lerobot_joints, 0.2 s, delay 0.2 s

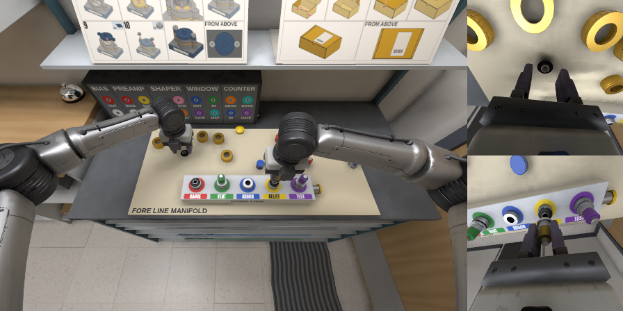R joints 83 37 -85 115 85 -93 77, 456 -126 131, 0 0 -100, 0 -100 0, 21. L joints 84 33 -98 83 86 -79 51, 597 185 51, 0 0 -100, 0 -100 0, 43. Torso joints 289. Base. Head 0 59. Camera 228 0 603, 52 0 -85, 0 -100 0
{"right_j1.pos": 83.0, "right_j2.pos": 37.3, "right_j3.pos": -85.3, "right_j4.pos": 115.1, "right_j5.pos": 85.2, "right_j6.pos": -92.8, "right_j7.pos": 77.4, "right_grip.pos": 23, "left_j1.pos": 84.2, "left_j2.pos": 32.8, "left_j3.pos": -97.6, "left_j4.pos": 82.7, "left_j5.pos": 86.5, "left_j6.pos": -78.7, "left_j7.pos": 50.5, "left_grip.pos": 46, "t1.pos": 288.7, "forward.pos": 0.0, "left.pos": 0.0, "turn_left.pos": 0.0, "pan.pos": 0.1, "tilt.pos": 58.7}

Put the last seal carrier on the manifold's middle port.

{"right_j1.pos": 80.6, "right_j2.pos": 37.3, "right_j3.pos": -86.6, "right_j4.pos": 114.5, "right_j5.pos": 82.2, "right_j6.pos": -91.0, "right_j7.pos": 76.9, "right_grip.pos": 0, "left_j1.pos": 82.1, "left_j2.pos": 32.1, "left_j3.pos": -98.0, "left_j4.pos": 81.5, "left_j5.pos": 85.1, "left_j6.pos": -77.1, "left_j7.pos": 50.3, "left_grip.pos": 3, "t1.pos": 288.7, "forward.pos": 0.0, "left.pos": 0.2, "turn_left.pos": 0.0, "pan.pos": 0.0, "tilt.pos": 58.7}
